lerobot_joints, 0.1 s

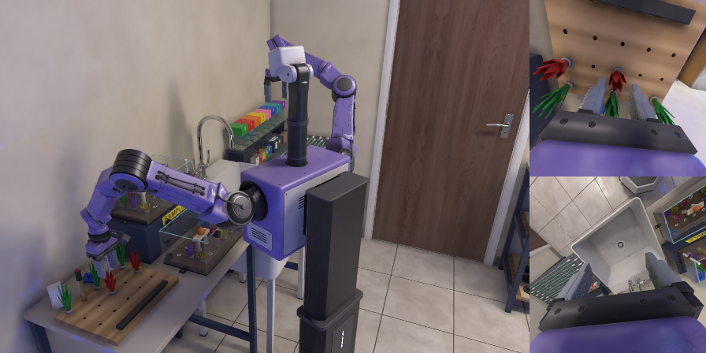R joints 160 37 39 68 77 145 137, 473 -347 538, 0 0 -100, 0 100 0, 94. L joints 148 47 -10 98 -33 -53 36, 449 488 104, 0 0 -100, -39 92 0, 44. Torso joints 786. Base. Camera -699 858 929, 66 -63 -41, -70 -72 -1
{"right_j1.pos": 160.0, "right_j2.pos": 36.8, "right_j3.pos": 38.9, "right_j4.pos": 67.7, "right_j5.pos": 77.4, "right_j6.pos": 145.4, "right_j7.pos": 136.7, "right_grip.pos": 100, "left_j1.pos": 148.2, "left_j2.pos": 47.1, "left_j3.pos": -9.9, "left_j4.pos": 98.1, "left_j5.pos": -32.9, "left_j6.pos": -53.0, "left_j7.pos": 35.5, "left_grip.pos": 47, "t1.pos": 786.0, "forward.pos": 0.0, "left.pos": 0.0, "turn_left.pos": 0.0}

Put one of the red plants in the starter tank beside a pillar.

{"right_j1.pos": 160.0, "right_j2.pos": 36.8, "right_j3.pos": 38.9, "right_j4.pos": 67.7, "right_j5.pos": 77.4, "right_j6.pos": 145.4, "right_j7.pos": 136.7, "right_grip.pos": 100, "left_j1.pos": 143.1, "left_j2.pos": 47.3, "left_j3.pos": -8.2, "left_j4.pos": 96.9, "left_j5.pos": -34.9, "left_j6.pos": -49.4, "left_j7.pos": 34.8, "left_grip.pos": 47, "t1.pos": 786.0, "forward.pos": 0.1, "left.pos": 0.0, "turn_left.pos": 0.0}
